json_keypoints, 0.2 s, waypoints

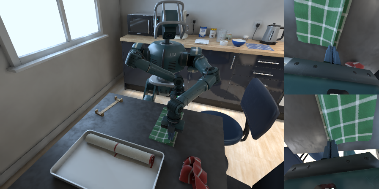R 317 166 51, 2 20 -98, -11 -97 -20, 2. L 596 136 49, 1 0 -100, 12 99 0, 2. Base. Camera 1214 147 705, -81 -23 -54, -27 96 0
{"right": {"points": [314.3, 142.0, 168.3, 318.4, 176.8, 53.0, 316.0, 155.2, 48.5]}, "left": {"points": [595.2, 135.6, 168.6, 597.3, 146.8, 48.6, 594.7, 124.8, 48.6]}, "base": [0.0, 0.0, 0.000]}

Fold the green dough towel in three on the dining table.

{"right": {"points": [313.9, 149.6, 146.7, 318.4, 184.1, 31.4, 316.4, 164.6, 27.3]}, "left": {"points": [596.5, 145.2, 149.2, 598.6, 155.6, 29.3, 596.2, 135.3, 29.2]}}
